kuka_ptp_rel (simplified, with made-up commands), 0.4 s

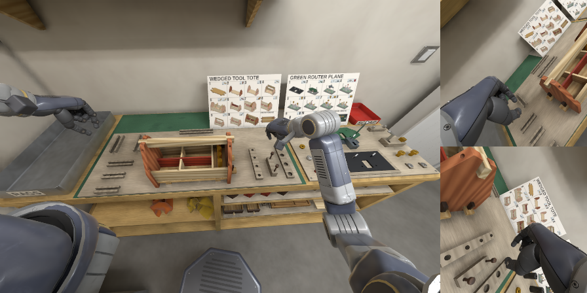R joints 27 46 -40 98 33 -88 -18, 565 -146 174, 21 -15 -97, 76 65 6, 15, tips 16 26 124, 16 68 125, 6 44 73, -10 40 65, -21 39 59. L joints 97 80 -51 99 92 -88 -9, 391 462 314, 9 -1 -100, -99 14 -9, 5, tips 15 -32 124, 16 -62 126, 6 -43 74, -10 -41 66, -21 -39 60. Torso joints 623. Base. Head 9 49. Camera 110 13 621, 65 10 -75, 15 -99 0

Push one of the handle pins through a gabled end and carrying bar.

R: PTP_REL {A1 4.34, A2 -6.69, A3 -2.87, A4 -1.75, A5 -1.58, A6 7.00, A7 -5.19}
R: GRIP(10.8)
R: SET_index({index_x -0.5, index_y -1.2, index_z 0.1})
R: SET_ring({ring_x 1.0, ring_y 0.1, ring_z 1.0})
L: PTP_REL {A1 0.02, A2 -0.10, A3 -0.08, A4 0.05, A5 -0.08, A6 0.06, A7 -0.03}
L: GRIP(5.6)
